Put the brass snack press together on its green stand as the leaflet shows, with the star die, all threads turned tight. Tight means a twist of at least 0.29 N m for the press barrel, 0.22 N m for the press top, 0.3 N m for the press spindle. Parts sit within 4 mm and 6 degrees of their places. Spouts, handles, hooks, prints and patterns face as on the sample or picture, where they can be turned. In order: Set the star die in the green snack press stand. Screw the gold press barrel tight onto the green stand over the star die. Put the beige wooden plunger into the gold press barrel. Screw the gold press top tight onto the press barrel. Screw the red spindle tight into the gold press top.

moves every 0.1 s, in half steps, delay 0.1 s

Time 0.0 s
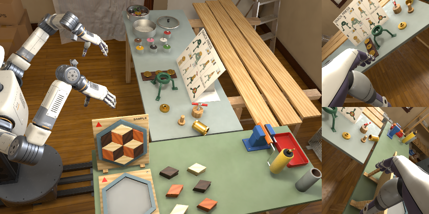C548 R453729450500600500598500521096t515488623i521606624m504606625r487607622l472604602e397725382 L430737546500600500402500478096t515512623i521394624m504394625r487393622l472396602e357729595

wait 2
Li501500500r500511501l500502501
Li502500500m501500500r500542494l502524507
Lm502500500r502564467l506554496
Li502500500r503553448l507562468
Lr502525453l504539454
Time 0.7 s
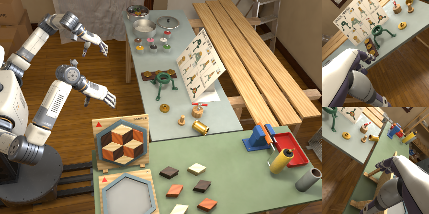C548 R453729450500600500598500521096t515488623i521606624m504606625r487607622l472604602e397725382 L430737546500600500402500478096t515512623i523395624m505394625r488435615l474421609e357729595

Ll502513464
Lr500500492
Lr500500497
R500496500 L500496500l501500498
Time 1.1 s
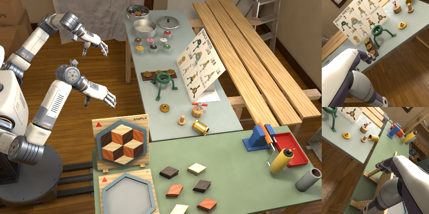C548 R453729450500600500598500521096t515488623i521606624m504606625r487607622l472604602e397725382 L430737546500600500402500478096t515512623i524395624m506394625r490460568l478461564e357729595

R500488500e500488500 L500488500e500488500
R500474500e500474500 L500474500l500500498e500474500
R500462500e500462500 L500462500l500500498e500462500
R500452500e501456503 L500452500e501456498
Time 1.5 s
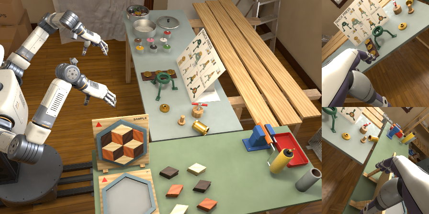C548 R453726450500600500598500521096t515488623i521606624m504606625r487607622l472604602e397722382 L430734546500600500402500478096t515512623i524395624m506394625r490460566l479461562e357726595

R500448500e499452504 L500448500e502452497
R500452500e499454502 L500452500l500500499e501456498
R500458500e500458500 L500456500e500456500
R500460500e500458500 L500460500e499458502
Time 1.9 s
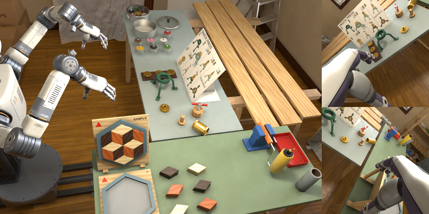C548 R453715450500600500598500521096t515488623i521606624m504606625r487607622l472604602e397712383 L430723546500600500402500478096t515512623i524395624m506394625r490460566l479461560e357717594

R500458500e500458500 L500458500e500458500
R500458500e500458500 L500458500e500458500
R500458500e500458500 L500458500e500458500
R500458500e500458500 L500458500e500458500
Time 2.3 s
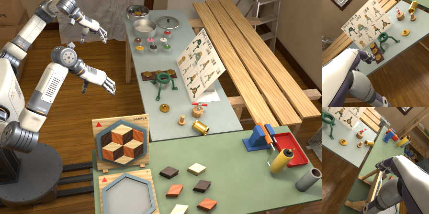C548 R453706450500600500598500521096t515488623i521606624m504606625r487607622l472604602e397703383 L430715546500600500402500478096t515512623i524395624m506394625r490460566l478461560e357708594

R500460500e500460500 L500460500e500460500
R500460500e500460500 L500460500e500460500
R500462500e500460500 L500462500e500460500
R500460500e500460500 L500460500e500460500
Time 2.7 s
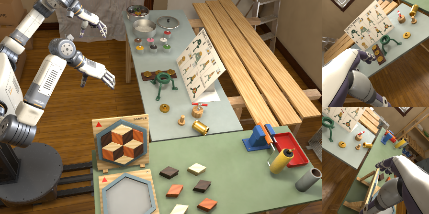C548 R453698450500600500598500521096t515488623i521606624m504606625r487607622l472604602e397695383 L430706546500600500402500478096t515512623i524395624m506394625r490460566l478461560e357699594

R500460500e500460500 L500460500e500460500
R500464500e501462498 L500464500e499460502
R500474500e502466494 L500474500e498464506
R500486500e501478496 L500486500
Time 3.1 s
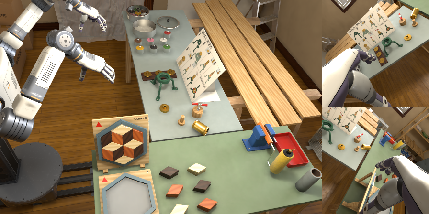C548 R453689450500600500598500521096t515488623i521606624m504606625r487607622l472604602e397686383 L430697546500600500402500478096t515512623i524395624m506394625r490460566l478461560e357690594

hold
hold
hold
hold
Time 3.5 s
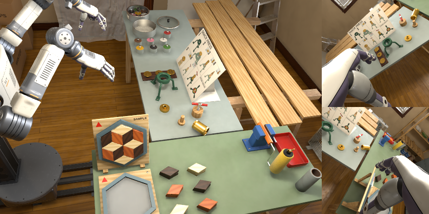C548 R453688450500600500598500521096t515488623i521606624m504606625r487607622l472604602e397684382 L430696546500600500402500478096t515512623i524395624m506394625r490460566l478461560e357688595

hold
B503500496
B512500487
B525500474
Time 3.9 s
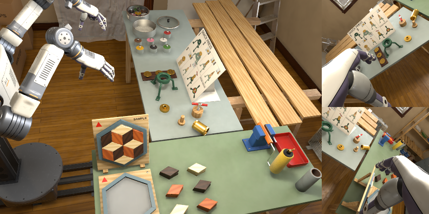C548 R452687449500600500598500521096t515488623i521606624m504606625r487607622l472604602e397683382 L431695545500600500402500479096t515512623i524395624m506394625r490460566l478461560e358688595

B537501461
B547503450
B555505442
B560508436
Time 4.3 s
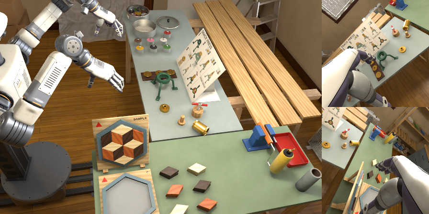C548 R465688435500600500600500508096t515488623i521606624m504606625r487607622l472604602e401684376 L456696533500600500400500492096t515512623i524395624m506394625r490460566l478461560e385688592

B561511433
B562513432
B559516435
B553519440
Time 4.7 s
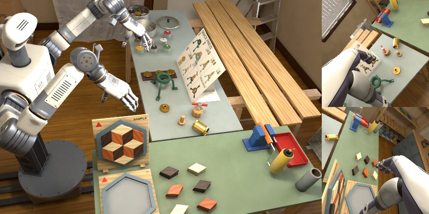C548 R481688414500600500599500488096t515488623i521606624m504606625r487607622l472604602e405684369 L491696512500600500401500512096t515512623i524395624m506394625r490460566l478461560e433688584

B544518449
B534515459
B525512469
B514507482
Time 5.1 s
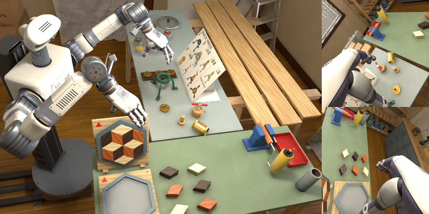C548 R489688401500600500596500473096t515488623i521606624m504606625r487607622l472604602e407684367 L514696497499600500404499527096t515512623i524395624m506394625r490460566l478461560e469688574

hold
hold
hold
hold
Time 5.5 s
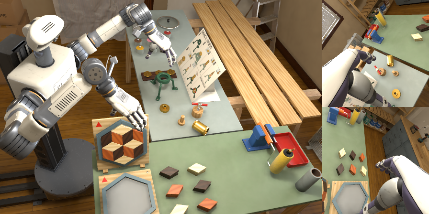C548 R488688399500600500596500471096t515488623i521606624m504606625r487607622l472604602e407683366 L515696494500600500404500529096t515512623i524395624m506394625r490460566l478461560e475688572

hold
hold
hold
hold
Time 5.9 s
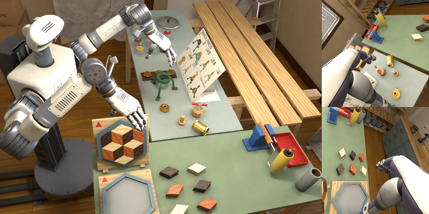C548 R489688399500600500596500471096t515488623i521606624m504606625r487607622l472604602e407683366 L516696494500600500404500529096t515512623i524395624m506394625r490460566l478461560e475688572

hold
hold
L502520528500488500500t500497501i500504501m500504500
L506540559500478500500t500488501i500515501m500512500
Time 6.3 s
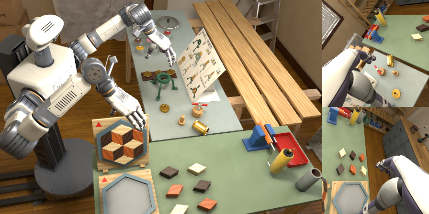C548 R489688399500600500596500471096t515488623i521606624m504606625r487607622l472604602e407683366 L515696494500600500404500528096t515512623i524395624m506394625r490460566l478461560e475688572

L507554582500470500500m500512500
L506558587500468500500t500487500i500511500m500512500
L506560587500466500500t500490500m500510500
L507562585500466500500t500494500i500504500m500505500e472534559
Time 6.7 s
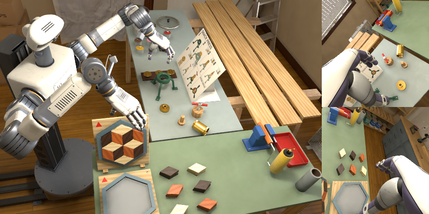C548 R489687399500600500596500471096t515488623i521606624m504606625r487607622l472604602e407683366 L517707511500600500400500506074t515498624i524410625m506408625r490460566l478461560e472694583

L507562585500466500500i500501500m501500500
L506562587500466500500t500494500i500503500m500501500r500500499l501500499
L506564587502466501500t500499500i500499500m500501500l501500500
L507564585502466501500t500495500i500502500m500504500l501500499
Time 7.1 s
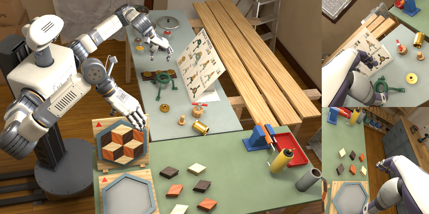C548 R488688399500600500596500471096t515488623i521606624m504606625r487607622l472604602e407683366 L518721529500600500402500481064t515492624i524413626m506411625r490460566l479461559e466703596

L509564583502466501500t500502500i500501500m500502500l500500501
L509564583500466500500i500501500
L507566582500466500500r500500501
L507566582500466500500
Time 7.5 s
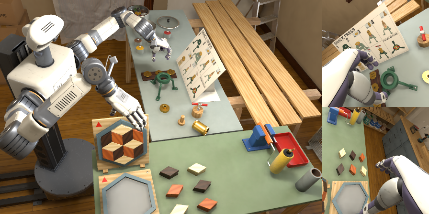C548 R489688399500600500596500471096t515488623i521606624m504606625r487607622l472604602e407683366 L520734547500600500410500457063t515492624i524414626m506414625r490460566l479461560e460712605

L505566581502466501500
L507570582502466501500l500500499
L506570579500466500500
L508570578501466498500
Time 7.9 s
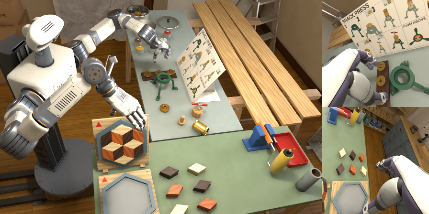C548 R489688399500600500596500471096t515488623i521606624m504606625r487607622l472604602e407683366 L521749564499600500423499436064t515493624i524414626m506414625r490460566l478461560e452720612

L506574577501466498500
L505576574500466500500
L506580572500466500500
L505580567500466500500
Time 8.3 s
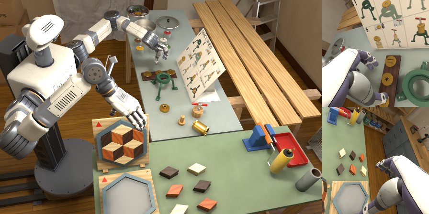C548 R488688399500600500596500471096t515488623i521606624m504606625r487607622l472604602e407683366 L522765580500600500441500419064t515493624i524414626m506414625r490460566l478461559e446725616

L504586561500464500500
L505588549502466501500
Re502500501 L503580531503472499500e514500493
L501564513501480498500
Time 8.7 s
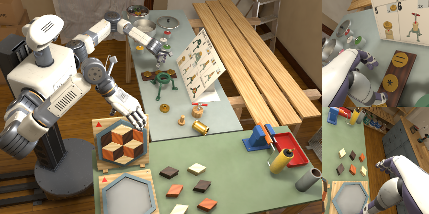C548 R488688399500600500596500471096t515488623i521606624m504606625r487607622l472604602e407683366 L523783592499600500463500407064t515493624i524414626m506414625r490460566l478461559e445728616

L501534503500488500500
hold
L500500500500500500500
hold
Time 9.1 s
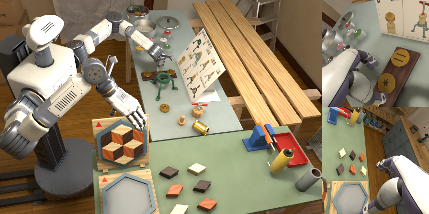C548 R489688399500600500596500471096t515488623i521606624m504606625r487607622l472604602e407684366 L523789593499600500470500405064t515493624i524414626m506414625r490460566l478461559e447728615

L500504500
L497526498
L495548497
L497548498
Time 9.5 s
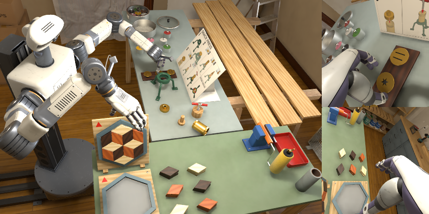C548 R488688399500600500596500471096t515488623i521606624m504606625r487607622l472604602e407684366 L523793593500600500469500405064t515493624i524414626m506414625r490460566l478461559e447728615

L500536500t500495500i500504500m500505500
L500520500
L500508500t500495500i500505500m500505500
Lt500496500i500505500m500505500
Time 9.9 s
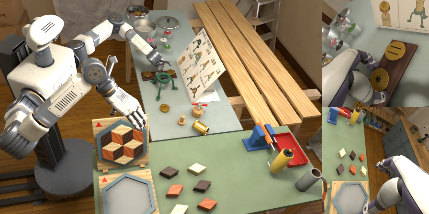C548 R489688399500600500596500471096t515488623i521606624m504606625r487607622l472604602e407684366 L522800593500600500469500405056t515489624i524417626m506418625r490460566l478461559e448729614

Lt500496500i500505500m500505500
Lt500496500i500505500m500505500
Lt500496500i500505500m500505500
Lt500499500i500501500m500501500
Lt500494499i500502499m500502499r500499498l501500499
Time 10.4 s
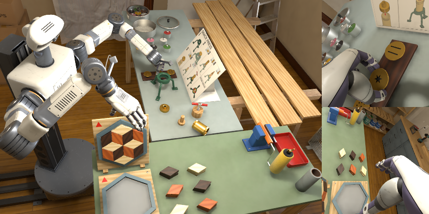C548 R489688399500600500596500471096t515488623i521606624m504606625r487607622l472604602e407684366 L523800593500600500469500405048t515486625i524423626m506424626r490460566l478461559e449729614

Lt500490499i499503499m500503499r500500497l501499497
hold
L500496500i499505500m500505499r500500497
L501466498500498500500t501491499r500500497l501500498
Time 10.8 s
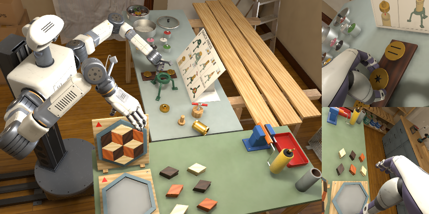C548 R489688399500600500596500471096t515488623i521606624m504606625r487607622l472604602e407684366 L523799593500600500469500405047t515485624i523422625m506423625r490460564l479460557e449729614

L502434494l500500498
L501412484500496500500r500500497l500500498
L502404472500494500500r500500497l500500498
L508408457500494500500
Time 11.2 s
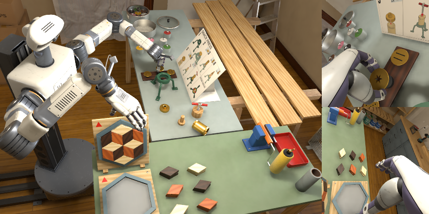C548 R488688399500600500596500471096t515488623i521606624m504606625r487607622l472604602e407684366 L523785591500600500472500404047t515485624i523423626m506424625r490460560l479460554e448728615

L511418442500494500500r500499497l500499498e539472475
L513434427500494500500
L516446416500494500500
L517470408499494502500t500491499r500499499l500499499
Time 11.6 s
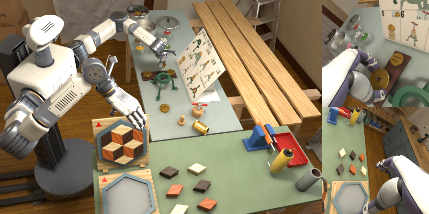C548 R489688399500600500596500471096t515488623i521606624m504606625r487607622l472604602e407684366 L525769578501600500476500403047t515485624i523423626m506424625r490459557l478459552e455723610

L515492406500494500500
L511518430502496501500
L508534457500496500500r499499499
L502528482
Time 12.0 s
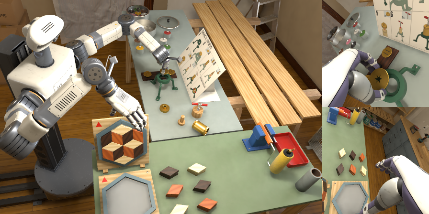C548 R489688399500600500596500471096t515488623i521606624m504606625r487607622l472604602e407684366 L528769561500600501480501402047t515485624i523423626m506424625r490459557l478458551e468720599

hold
L500500500
L500500500t500494499i500505499m500504499r500499499
Lm500504500
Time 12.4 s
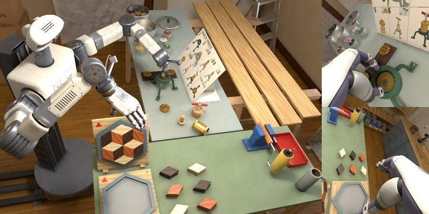C548 R488687399500600500596500471096t515488623i521606624m504606625r487607622l472604602e407684366 L528772560500600500481500402034t515477623i523427625m506428624r489458556l478458551e470721598

Lt500499501i501504500m500503501r501502510l501503508
Lt500500501m500502501
Lt500500501i500502501m500503501
Lt500497500i500503500m500504500
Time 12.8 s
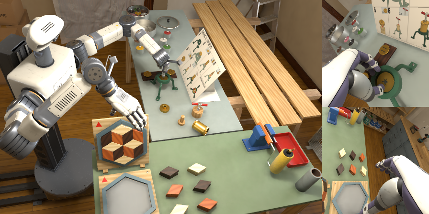C548 R489688399500600500596500471096t515488623i521606624m504606625r487607622l472604602e407684366 L528772560500600500480500402028t515474624i524432625m506432625r491460565l479461558e470721598

Li500504500m500505500
Lt500497500i500505500m500505500
Lt500497500m500505500
Li500504500m500505500
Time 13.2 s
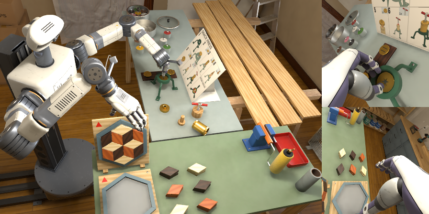C548 R489688399500600500596500471096t515488623i521606624m504606625r487607622l472604602e407684366 L528772560500600500480500402020t515471624i524436625m506437625r491460566l479461559e470721598

Lt499497500i500505500m500505500
Lt499502500m500505500
Li500505500m500505500
Li500505500m500505500
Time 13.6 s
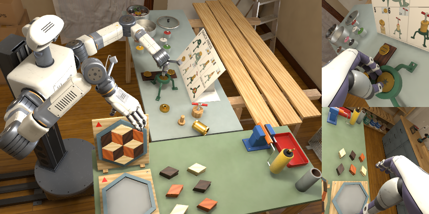C548 R489688399500600500596500471096t515488623i521606624m504606625r487607622l472604602e407684366 L528772560500600500480500402013t515470624i524441625m506444625r491460566l479461559e470721598

Li500505500m500505500
Li500505500
Lt501498500i500501500m500501500
Lt501493499i499502499m500502499r500500499l500499499
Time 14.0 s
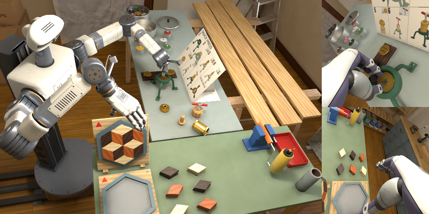C548 R489688399500600500596500471096t515488623i521606624m504606625r487607622l472604602e407684366 L528772560500600500480500402009t515472624i524447626m506449625r491460566l479461559e470721598

Lt500496500i500503500m500501500r499500500l500499500
Lt500495500
Lt500497501l500500501
L500492500t500504501i500489500m500485500e502490497
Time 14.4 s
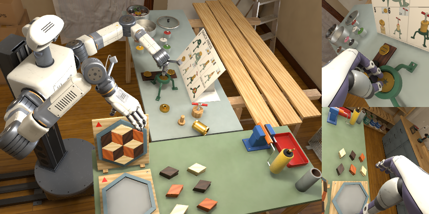C548 R489688399500600500596500471096t515488623i521606624m504606625r487607622l472604602e407684366 L528772560500600500480500402002t515467624i524449626m506450625r490460566l479460559e470721598

L500472500t500517500i501474500m500478500e501476496
L500460500t500529500i501467500m500467500e497470498
L500472500i500477500e496478499
L500490500i499483499m500482500e497490501
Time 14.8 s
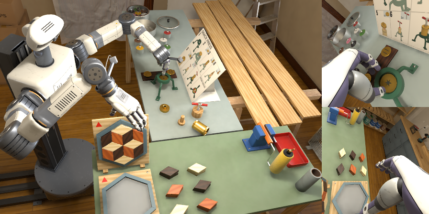C548 R489688399500600500596500471096t515488623i521606624m504606625r487607622l472604602e407684366 L528766560500600500480500402048t515486625i525423626m506423626r490460566l478461560e469717597

Le501500498
hold
L500500500
B500500498
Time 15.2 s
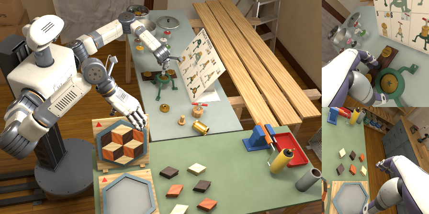C548 R489688399500600500596500471096t515488623i521606624m504606625r487607622l472604602e407684366 L528766560500600500480500402069t515495624i524411625m506411626r490460566l478461560e469716597

B500500490
B500500477
B500500462
B500500449
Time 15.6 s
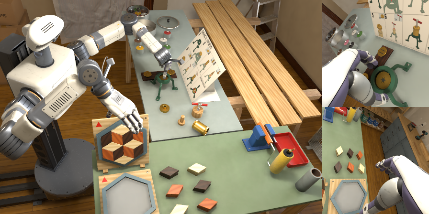C548 R484687394500600500594500467096t515488623i521606624m504606625r487607622l472604602e403684365 L532766553500600500476500403069t515495624i524411625m506411626r490460566l478461560e473716594

B500500439
B500500432
B500500429
B500500428
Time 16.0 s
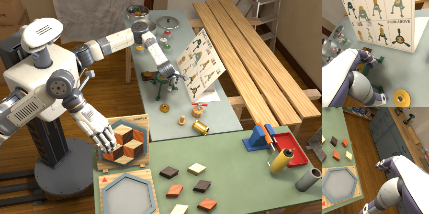C548 R464688375500600500586500450096t515488623i521606624m504606625r487607622l472604602e381684362 L540766522500600500458500409069t515495624i524411625m506411626r490460566l478461560e489716575

B500500430
B500500436
B500500446
B500500457
